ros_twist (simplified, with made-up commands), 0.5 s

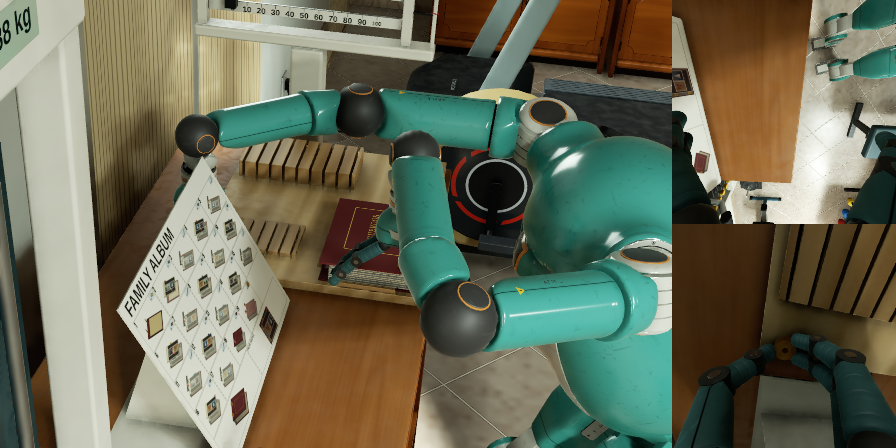R 674 -218 34, -3 0 -100, -100 4 3, 16, tips 0 -17 144, 12 16 146, -12 15 145. L 381 69 149, 1 -1 -100, -96 29 -1, 126, tips 0 100 127, 12 -101 130, -12 -100 130. Base. Camera 691 1389 1104, -13 -84 -53, -99 12 5

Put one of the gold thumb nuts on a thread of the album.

right_twist: {linear: {x: -0.007, y: -0.001, z: 0.104}, angular: {x: 0.00, y: 0.00, z: 0.03}}
right_gripper: {position: 0.001}
right_thumb: {thumb_x: 0.000, thumb_y: 0.000, thumb_z: 0.000}
right_index: {index_x: 0.000, index_y: 0.000, index_z: 0.000}
right_middle: {middle_x: 0.000, middle_y: 0.000, middle_z: 0.000}
left_twist: {linear: {x: 0.000, y: 0.000, z: 0.000}, angular: {x: 0.00, y: 0.00, z: 0.00}}
left_gripper: {position: 0.126}
left_thumb: {thumb_x: 0.000, thumb_y: 0.000, thumb_z: 0.000}
left_index: {index_x: 0.000, index_y: 0.000, index_z: 0.000}
left_middle: {middle_x: 0.000, middle_y: 0.000, middle_z: 0.000}
cmd_vel: {linear: {x: 0.000, y: 0.000}, angular: {z: 0.000}}
